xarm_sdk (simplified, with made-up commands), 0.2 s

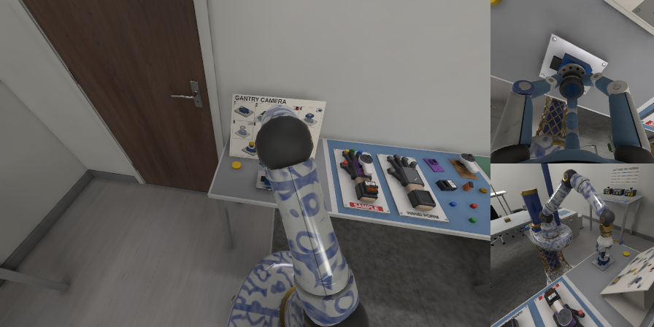R 543 124 81, 0 0 -100, -9 -100 0, 32, tips 0 -25 147, 21 11 146, -20 11 146. Base. Camera 17 164 726, 65 10 -76, 15 -99 0
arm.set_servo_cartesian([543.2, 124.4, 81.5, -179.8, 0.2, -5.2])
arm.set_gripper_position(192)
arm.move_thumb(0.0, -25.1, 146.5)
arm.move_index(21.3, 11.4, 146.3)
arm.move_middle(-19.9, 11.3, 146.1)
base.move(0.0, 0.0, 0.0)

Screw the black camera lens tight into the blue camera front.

arm.set_servo_cartesian([543.6, 122.5, 81.7, -180.0, 0.1, -32.2])
arm.set_gripper_position(106)
arm.move_thumb(0.0, -12.2, 141.3)
arm.move_index(5.8, 1.3, 138.4)
arm.move_middle(-4.4, 2.5, 138.2)
base.move(0.1, 0.0, 0.0)
